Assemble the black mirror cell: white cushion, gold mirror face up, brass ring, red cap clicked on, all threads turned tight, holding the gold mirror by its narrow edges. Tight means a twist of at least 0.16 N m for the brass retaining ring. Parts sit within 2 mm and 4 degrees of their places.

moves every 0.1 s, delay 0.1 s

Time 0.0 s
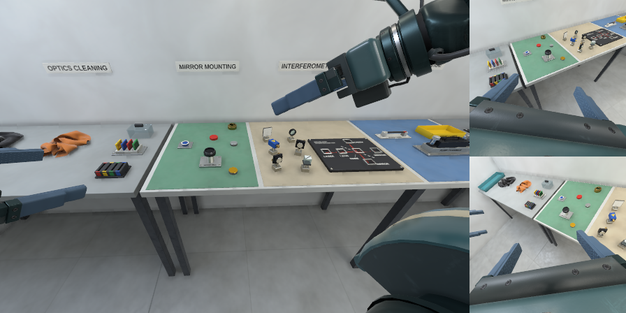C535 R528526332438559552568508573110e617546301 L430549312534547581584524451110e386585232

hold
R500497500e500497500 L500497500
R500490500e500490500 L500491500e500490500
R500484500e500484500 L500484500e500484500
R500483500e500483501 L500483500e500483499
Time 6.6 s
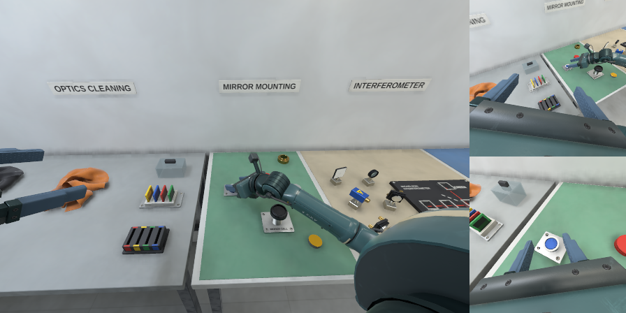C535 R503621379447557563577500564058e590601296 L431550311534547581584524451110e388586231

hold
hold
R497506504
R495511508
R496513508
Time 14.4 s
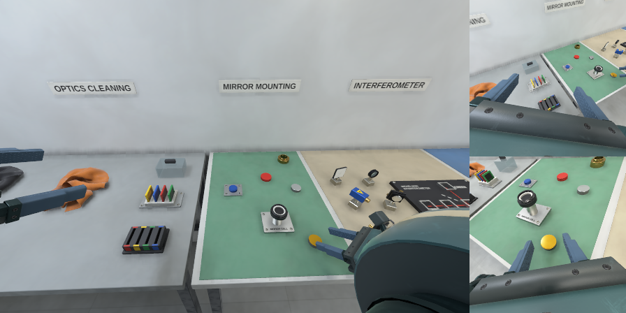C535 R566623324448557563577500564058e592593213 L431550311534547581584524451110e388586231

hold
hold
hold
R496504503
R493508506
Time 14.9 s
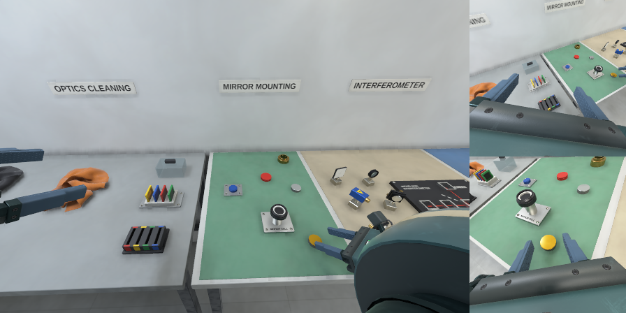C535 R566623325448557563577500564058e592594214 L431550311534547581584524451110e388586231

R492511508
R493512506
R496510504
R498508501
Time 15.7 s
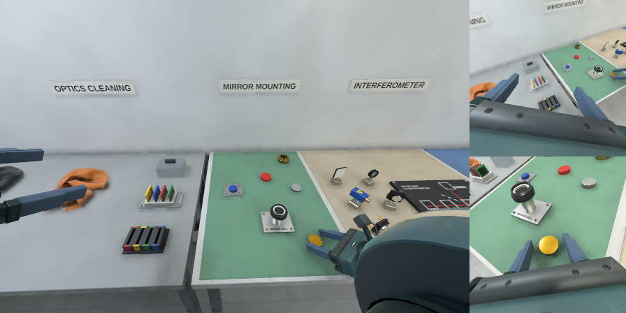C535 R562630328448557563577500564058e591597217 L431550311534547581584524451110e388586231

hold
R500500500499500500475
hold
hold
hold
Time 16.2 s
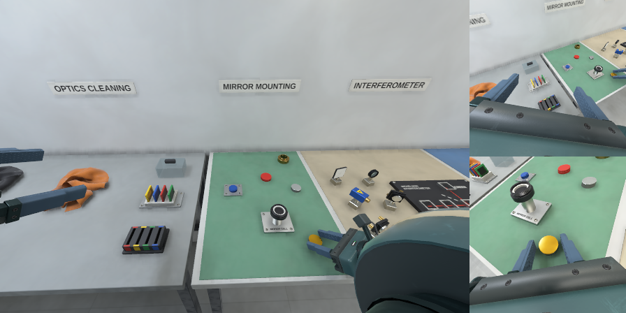C535 R562630328448558563577500564045e591597217 L431550311534547581584524451110e388586231

hold
hold
hold
R500500500500500500494
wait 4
R500492500
R500484500
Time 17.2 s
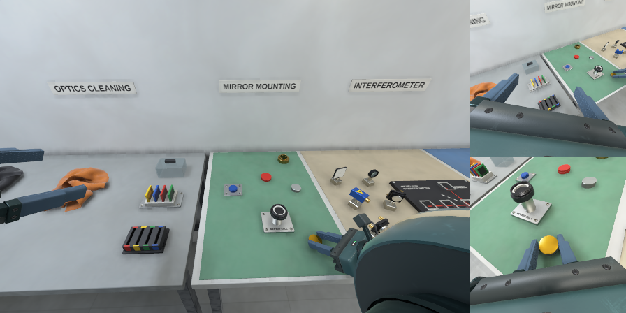C535 R562630328448558563577500564037e591597217 L431550311534547581584524451110e388586231

R500473500
R500464500501499500500
R499454500500497500500
R498448500500497500500
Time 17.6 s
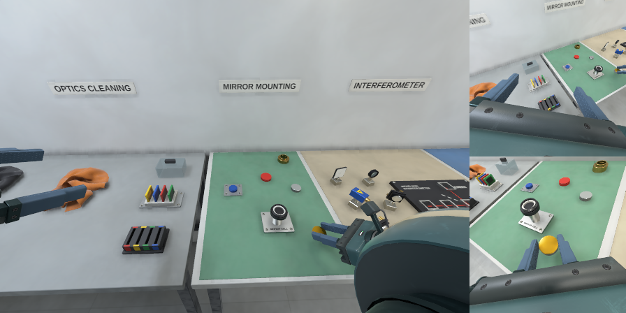C535 R562617328447558563576500565037e594595218 L431550311534547581584524451110e388586231

R497446501500497500500
R496450503500496501500
R497468503
R499489502
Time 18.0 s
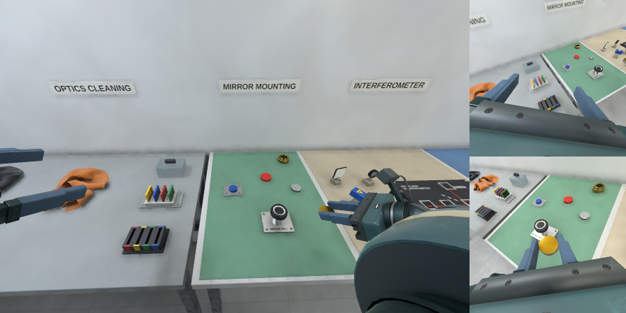C536 R557595325444558559573500568037e600591222 L427550308534547581584524451110e383586228

hold
hold
hold
R497502503
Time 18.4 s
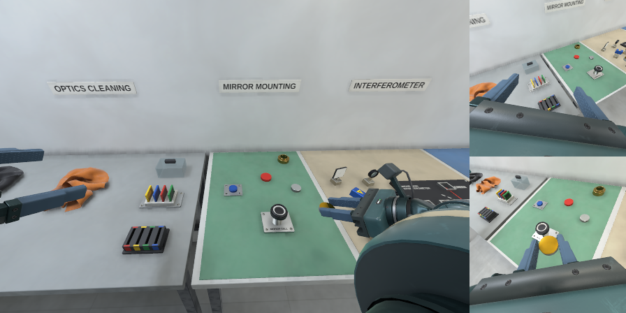C536 R557594326444557560573501568037e602591224 L427550308534547581584524451110e383586228

R492504505
R490506507
R490506507
R490506507
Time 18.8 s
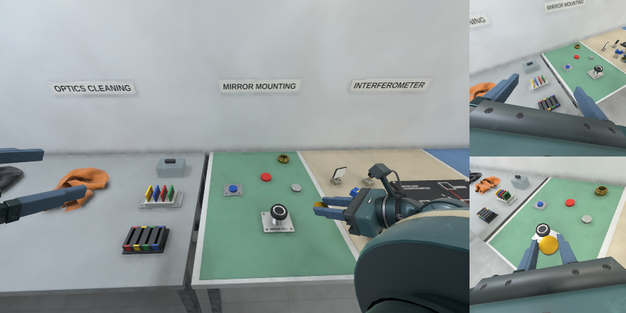C535 R558596331444557559573500568037e607592229 L431550311534547581584524451110e388586231

R490506506
R490506506
R490506507
R489506507
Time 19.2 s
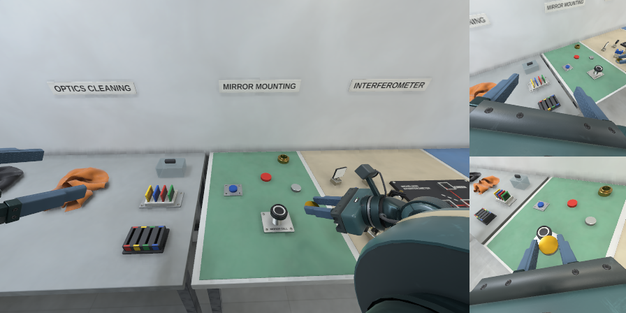C535 R554599334444558559573500568037e607594233 L431550311534547581584524451110e388586231

R489506507
R490506507
R490506507
R490506507
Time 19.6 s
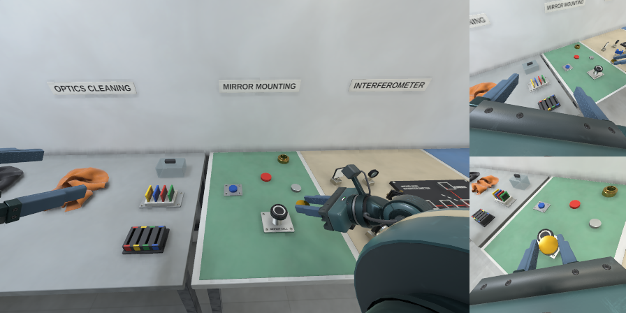C535 R549601337444558559573500568037e607596238 L431550311534547581584524451110e388586231

R490506506
R490505506
R490505507
R490506507
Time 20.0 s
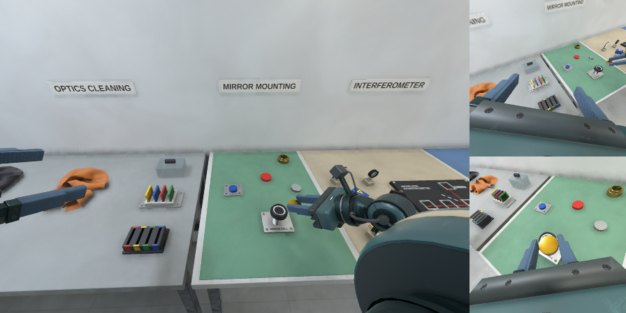C535 R545604340444558560573500568037e606598242 L431550311534547581584524451110e388586231

R489506507
R489506507
R490506507
R491507506
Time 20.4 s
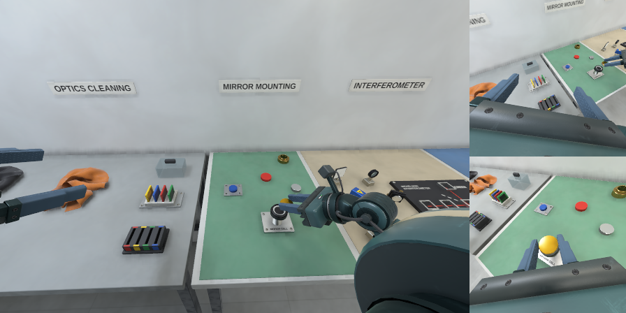C535 R540606343444558559573500568037e604601247 L431550311534547581584524451110e388586231

R491507505
R494509503
R498510501
R500508500
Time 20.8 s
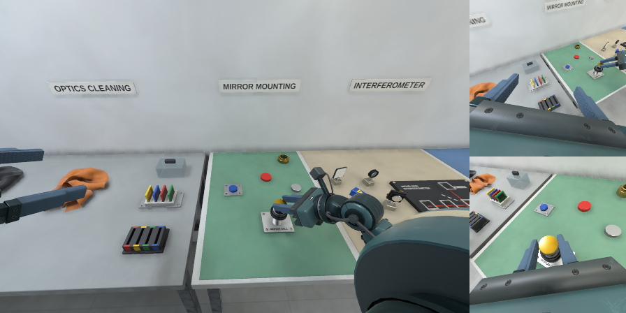C536 R533610342444558560573500568037e598603246 L426550308534547581584524451110e383586228

R501504500
hold
hold
R500500500
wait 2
R500503500
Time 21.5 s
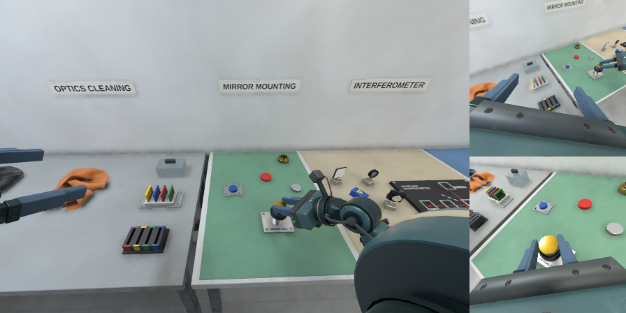C535 R537612345444558559573500568037e602603248 L431550311534547581584524451110e388586231

R499506500
R499506500
R500504500
hold
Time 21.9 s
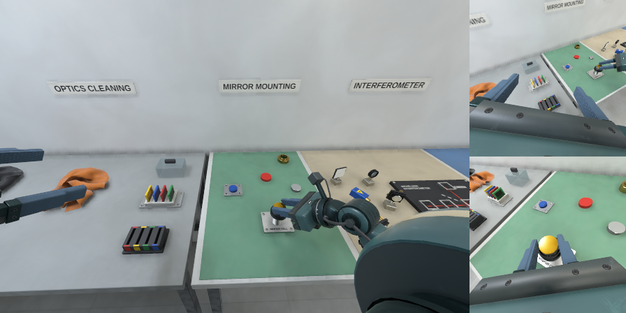C535 R537614345444558560573500568037e601603248 L431550311534547581584524451110e388586231

hold
R500501500500500500510
hold
R500500500
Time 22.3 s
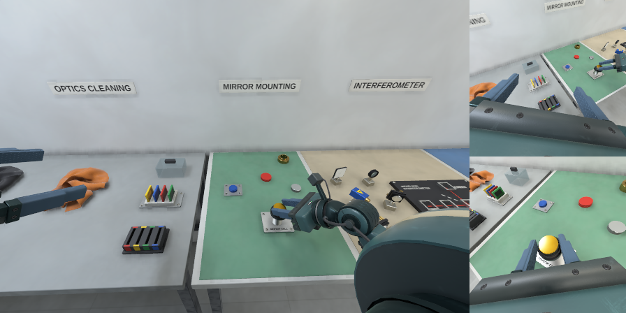C535 R537614345444558560573500568046e601603247 L431550311534547581584524451110e388586231

hold
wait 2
R500491502500500500527
R502483506
R507483520500502500500
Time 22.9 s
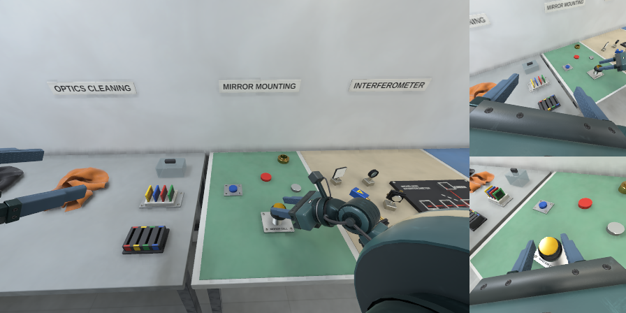C535 R537611345444558560573500568056e602603248 L431550311534547581584524451110e388586231

R512488535501505500500
R516496546501507501500
R518502552501509501500
R519505554501511500500
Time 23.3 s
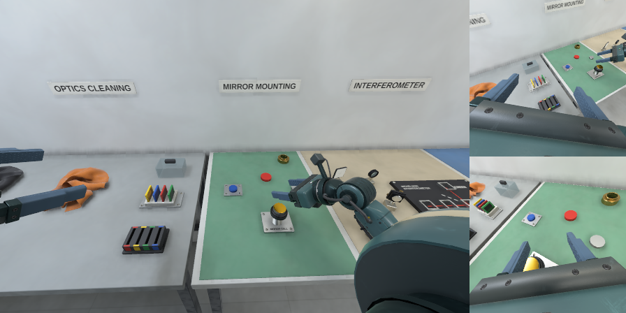C535 R543608361448557564578500563074e602604260 L431550311534547581584524451110e388586231

R519507554501513500500
R520507555501514500500
R520507555501514500500
R519508554502513500500
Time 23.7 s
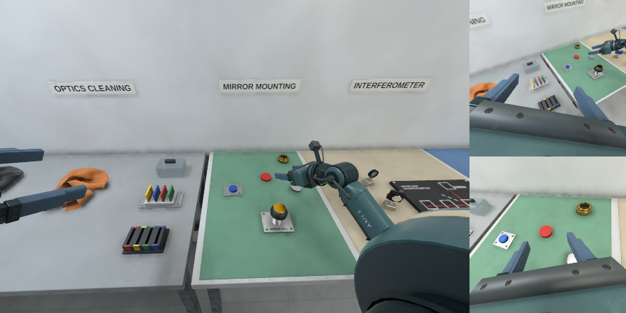C535 R550610382459556572587500549074e597606275 L431550311534547581584524451110e388586231

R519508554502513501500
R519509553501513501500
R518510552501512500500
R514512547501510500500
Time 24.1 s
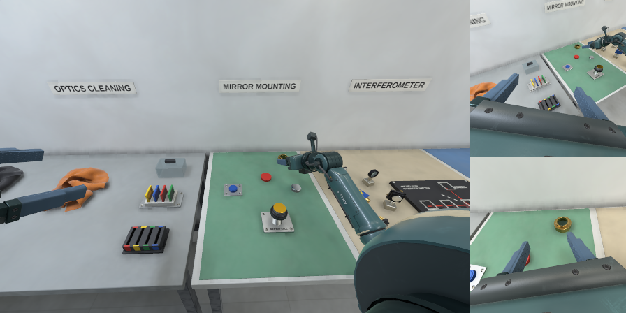C535 R559613405473554580595500532074e589605290 L431550311534547581584524451110e388586231

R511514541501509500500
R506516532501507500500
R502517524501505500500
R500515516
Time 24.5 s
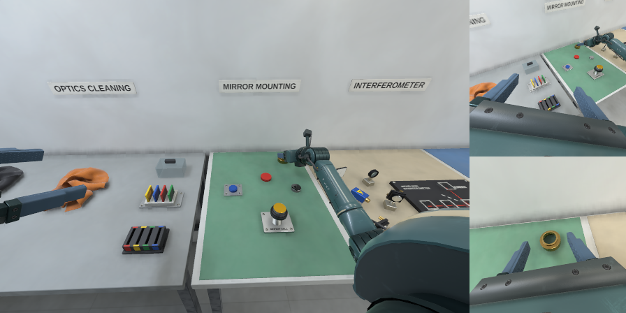C535 R564619424484553583598500518074e581602302 L431550311534547581584524451110e388586231

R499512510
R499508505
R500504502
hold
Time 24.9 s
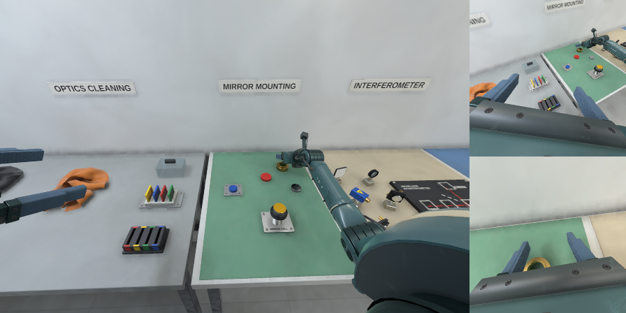C535 R564623428486553584599500517074e577600306 L431550311534547581584524451110e388586231

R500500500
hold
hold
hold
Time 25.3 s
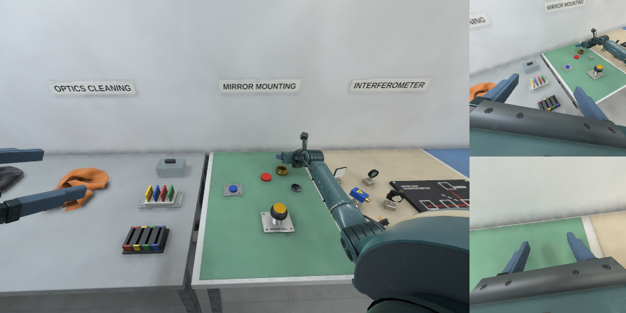C535 R564624428486553584599500517074e577600306 L431550311534547581584524451110e388586231

hold
R497498492
R494495483499499499500
R490495473499497499500
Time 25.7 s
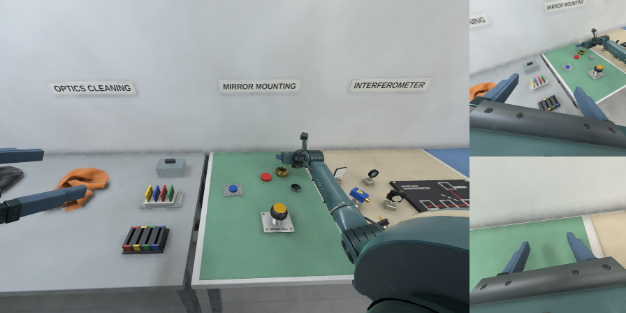C535 R563623425485553584599500517074e577601305 L431550311534547581584524451110e388586231

R488496468499496500500
R488500468498496500500
R490501472498496500500
R493503480499497500500
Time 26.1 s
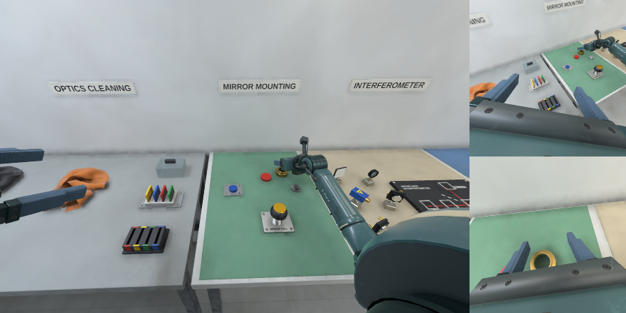C535 R558622413481555581597500522074e581606296 L431550311534547581584524451110e388586231

R495504488
R497505495500499500500
R499504499
hold
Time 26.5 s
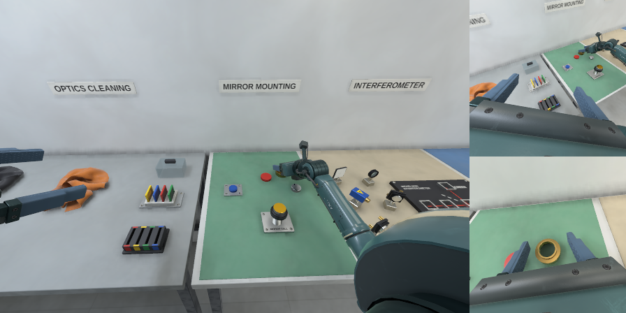C535 R556624408480555581597500525074e583608291 L431550311534547581584524451110e388586231

R500500500
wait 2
R498505497
R496510495
R497513496
